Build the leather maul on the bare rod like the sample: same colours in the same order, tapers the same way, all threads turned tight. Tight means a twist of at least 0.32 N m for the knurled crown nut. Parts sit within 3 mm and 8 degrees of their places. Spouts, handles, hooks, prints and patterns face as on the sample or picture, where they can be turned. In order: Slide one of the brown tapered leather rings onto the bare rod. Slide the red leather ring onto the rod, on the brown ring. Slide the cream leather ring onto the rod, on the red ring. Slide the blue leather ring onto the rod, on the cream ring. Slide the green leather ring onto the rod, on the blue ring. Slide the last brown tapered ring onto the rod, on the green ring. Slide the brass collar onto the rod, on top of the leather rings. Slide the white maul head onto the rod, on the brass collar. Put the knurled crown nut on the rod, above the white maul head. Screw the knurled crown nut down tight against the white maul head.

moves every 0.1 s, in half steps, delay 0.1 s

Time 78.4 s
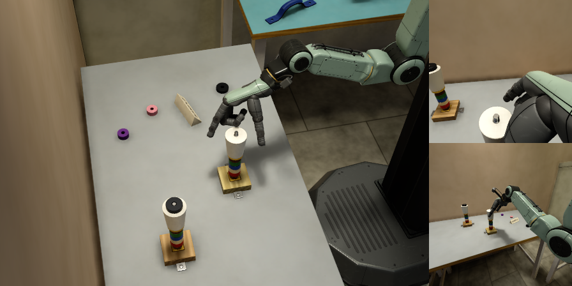C551 R519813510489582444402500520082t520487647i520625648m508552590r486548580e635793562

R504478528t500511501i500487502
R507470554502496499500t500512501i500486501
R507470575507492498500t500511500i500489500
R497494587511486499500t499511500i499490500
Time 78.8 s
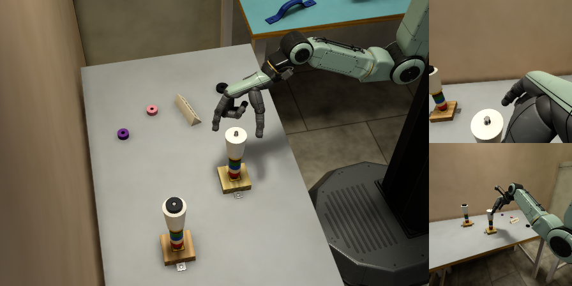C551 R520809516489582444402500519065t520498649i520612650m508552590r486548580e636793563

R487526592515478498500t500510499i500490494
R483544593520474497500t500510494i500490488
R481548592521474500500t501511486i502491484
R483550593521474500500t502510483i501497492
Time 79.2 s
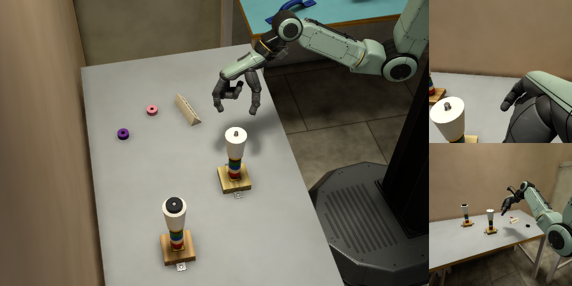C551 R519812537498588452400500504043t520512647i520596643m508552590r486548580e631793565

R483550591520472502500t501504490i501497494
R483550591520472502500t501503494i501497496
R483550591522474504500t500501497i500499497
R483550591521474506500
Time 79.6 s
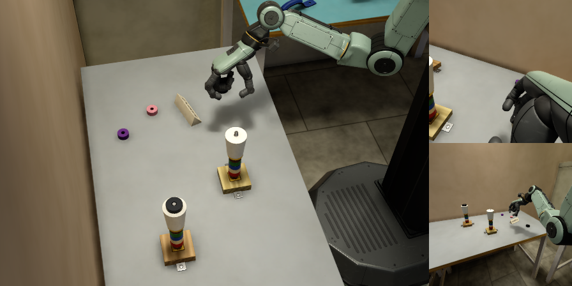C551 R516824557506594466401500483030t522522631i522590632m508552590r486548580e623791569

R486550590521472506500
R486550590521474506500
R485550592521474508500
R485550592520474510500
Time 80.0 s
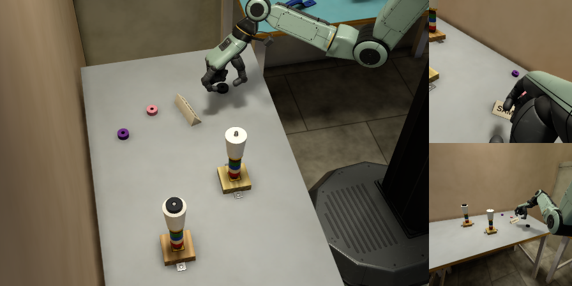C551 R513835578507598481407500463030t522523629i522591631m508552590r486548580e615789576

R486550588518474510500
R488552582516476509500
R490554570514478508500
R493546546510486507500
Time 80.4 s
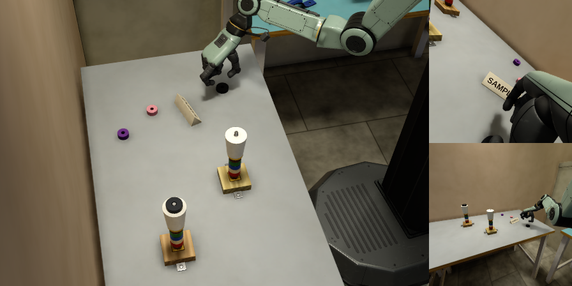C551 R510847598503600495416500445030t522523629i522591631m508552590r486548580e607785584

R498534522507494504500
R500520506
hold
hold
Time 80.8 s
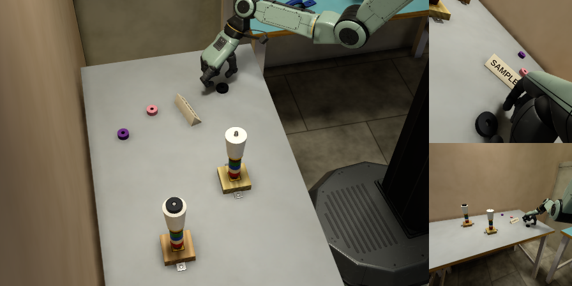C551 R509855605500600500420500440030t522523629i522591631m508552590r486548580e604783587

hold
R504506495
R509512490
R510518488
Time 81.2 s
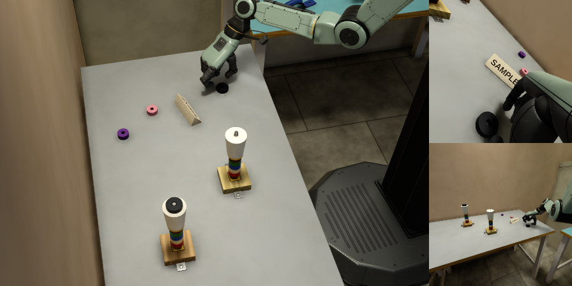C551 R509855605500600500420500440030t522523629i522591631m508552590r486548580e605783587

R507518490
R504518493
R503516497t500501500i500498500
R500512500t501505500i501494500
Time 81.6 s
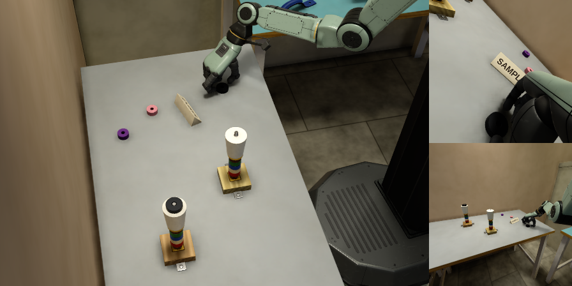C551 R511859602500600500420500440030t522523629i522591631m508552590r486548580e606784585

R499506502t501508500i501491500
R499504502t500510500i501490500
R500504500t500503500i501494500
Rt500499499i500498498m500500499r500500499
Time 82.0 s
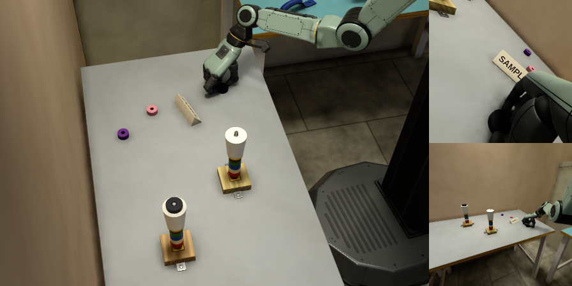C551 R511861603500600500420500440021t522528629i522584631m508552590r486548580e606783586

Rt501502498i501495497m500500497r500500497
Rt501506498i501494497m500499496r500500496
Rm500500496r500500496
Rt500507498i501492498m500500496r500500497
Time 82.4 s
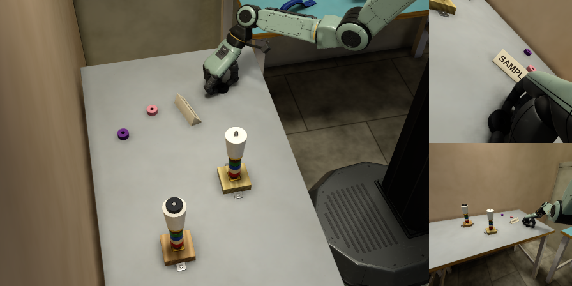C551 R511861603500600500420500440019t523528628i523582630m508552587r486548577e606783586

Rm500500496r500500497
R500500500m500500496r500501497
R500492500e500490500
R500476500m500500496r500501497e499474502
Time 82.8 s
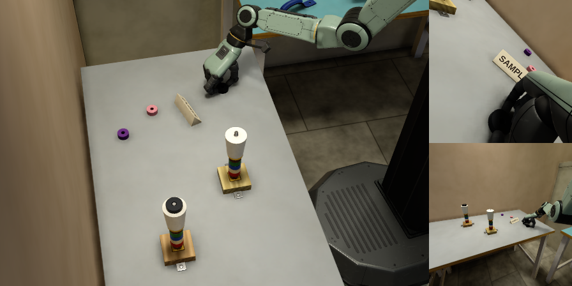C551 R511861603500600500420500440019t523529628i523582630m508552582r486549573e606783586

R498458499e500462500
R500446500m500501497r500501497e500460500
R500448500e502460501
R500456500e500460500
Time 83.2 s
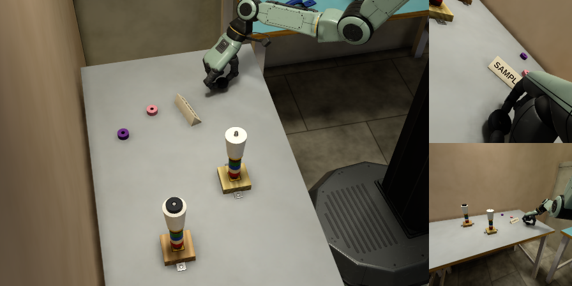C551 R511853602500600500420500440019t523529629i523582631m508552578r486550569e606777586

R500460500m500501499r500501499e500460500
R500466500e498458501
R500482500e495466503
hold
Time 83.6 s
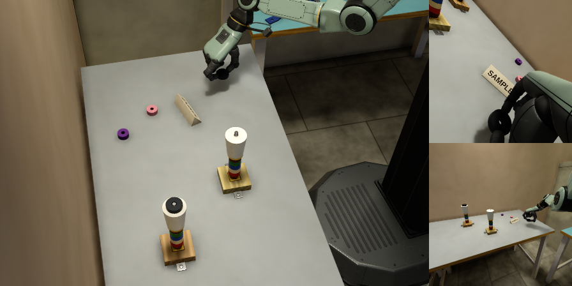C551 R511844603500600500420500440020t523529629i523582631m508554576r486551568e606768586

hold
hold
hold
R505490489500494500500
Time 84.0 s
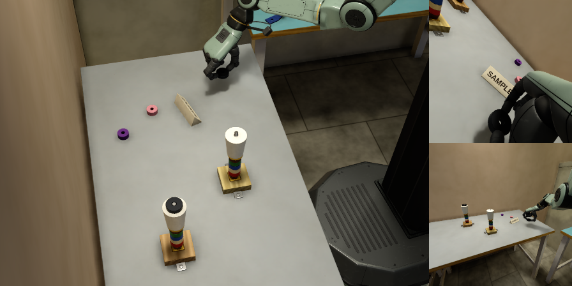C551 R510844603500600500420500440020t523529629i523582631m508554576r486551568e605766586

R512478474500488500500
R519464456500480500500
R527454439500474500500
R530448428500468500500
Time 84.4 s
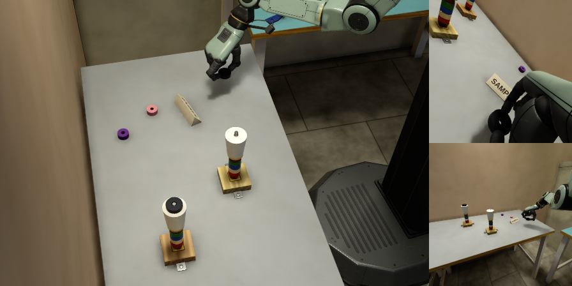C551 R513840597500600500426500433020t522529629i523582631m508554576r486551568e608767583

R532444422499466498500
R528442421499464498500
R526444420498464499500
R524448420498464499500
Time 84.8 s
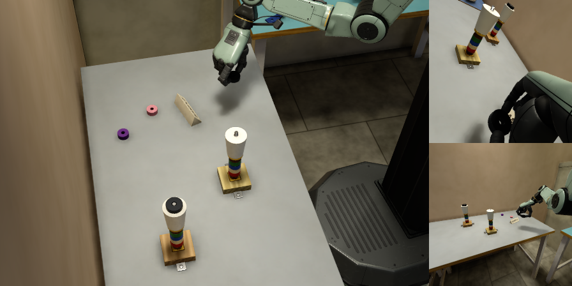C551 R519828581500600501445501417020t522529629i523582631m508554576r486551568e612770577

R522450419499464498500
R520452420499464498500
R516454419499464498500
R512456418499464498500
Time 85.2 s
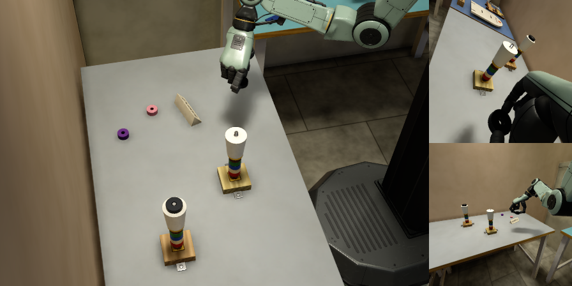C551 R524817563499600501469501405020t523529629i523582631m508554576r486551568e611770573

R508458419498464499500
R504462418498464499500
R500468416499464498500
R492472416499464498500
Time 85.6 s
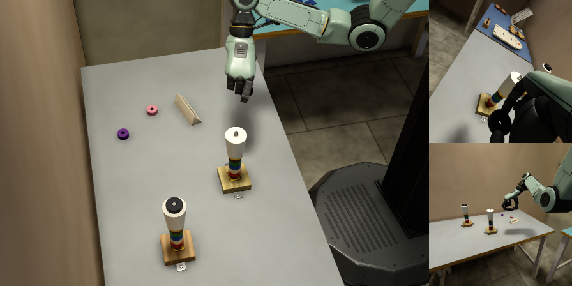C551 R525808545499600501495501400020t522529629i523582631m508554576r486551568e606768568

R487476417498466499500
R483480416498466499500
R483482418498464499500
R484484422498466499500
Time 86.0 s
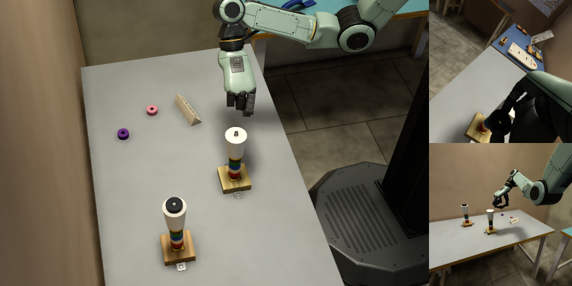C551 R523803527500600501522501402020t522529629i523582631m508554576r486551568e595763561

R486490429498466499500
R488500442498466499500
R492508458500466500500
R495516475499470502500
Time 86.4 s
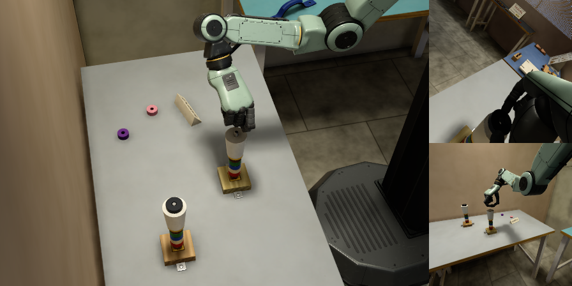C551 R519801511500600500547500412020t522529629i523582631m508554576r486551568e583754552

R497520489498476501500
R499514498498486499500
hold
hold
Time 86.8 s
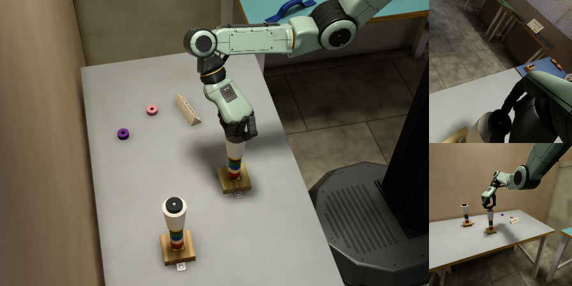C551 R518805508501600500563499422020t522529629i523582631m508554576r486551568e578750549

hold
R501504498
R501508498501500502500
R501510498
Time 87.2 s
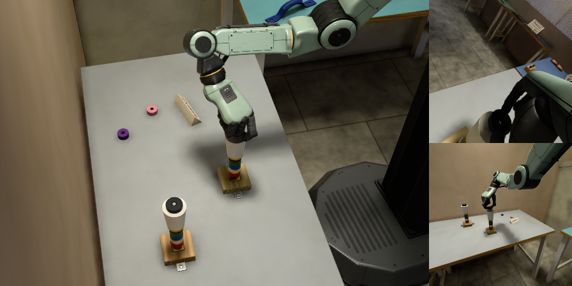C551 R518806508500600500563500422020t522529629i523582631m508554576r486551568e578750549

R501508498500500500500
R500508500
R498508499
R500506500500508500500
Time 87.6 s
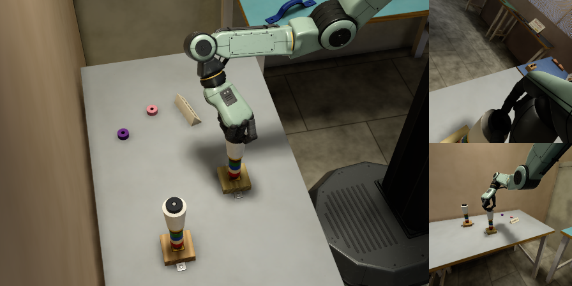C551 R518808508500600500563500422020t523529629i523582631m508554576r486551568e578750548

R500500500500516500500
R499502502500528500500
R499502502500540500500
R499502502500554500500
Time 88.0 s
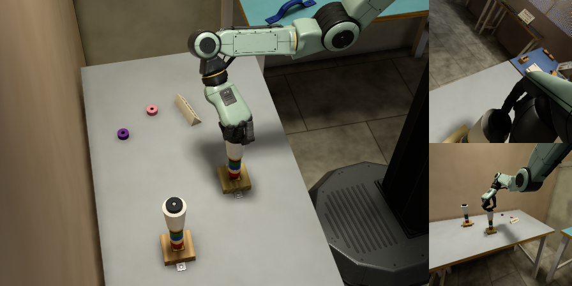C551 R518808508500600500549500413020t522529628i523582631m508554576r486551568e581752550

R499502502500568500500
R499502504499574502500
R499502504499574502500
R499502504500574500500
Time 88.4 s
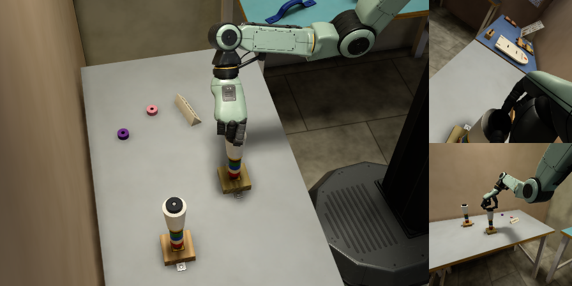C551 R518809508500600500501500400020t522529629i523582631m508554576r486551568e594762554

R499502502500574500500
R501502502499574502500
R501502504499574502500
R503502503499572502500
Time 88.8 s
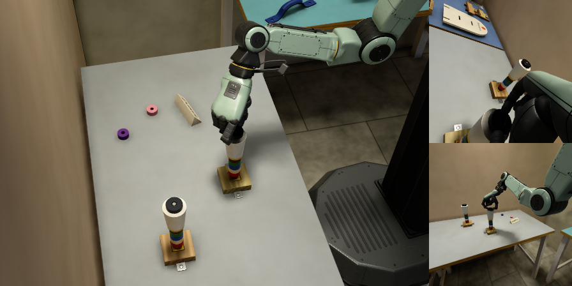C551 R518809509500600500448500415020t522529628i523582631m508554576r486551568e609769556

R501502502502568501500
R501502502502566501500
R501502502500564500500
R503500503500564500500
